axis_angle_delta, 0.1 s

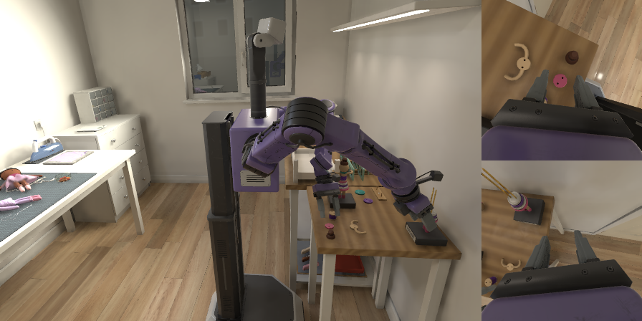R 560 -296 965, 54 18 -82, 32 -95 0, 48. L 330 -71 839, 14 -54 -83, -97 -24 0, 50. Base. Camera 134 -1096 1482, -14 92 -37, 99 13 -5

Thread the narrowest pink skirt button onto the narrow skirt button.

left position: 0.1 -0.5 -2.1
base: 0.0 0.0 0.0
